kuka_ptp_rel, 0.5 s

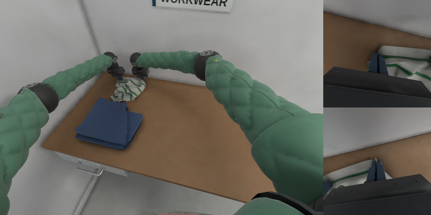R joints 79 8 -104 47 -106 64 -108, 1055 -32 818, 28 -12 -95, -41 -91 0, 3. L joints 72 16 -83 43 76 -60 3, 1095 137 817, 28 -13 -95, -42 -91 0, 3. Torso joints 754. Base. Head -10 48. Camera 147 -13 1511, 65 -12 -75, -17 -98 0

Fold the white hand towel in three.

R: PTP_REL {A1 4.30, A2 3.93, A3 0.28, A4 9.93, A5 -0.07, A6 3.94, A7 4.58}
R: GRIP(0.0)
L: PTP_REL {A1 3.15, A2 4.11, A3 -0.66, A4 8.77, A5 -0.02, A6 -3.63, A7 4.81}
L: GRIP(1.4)
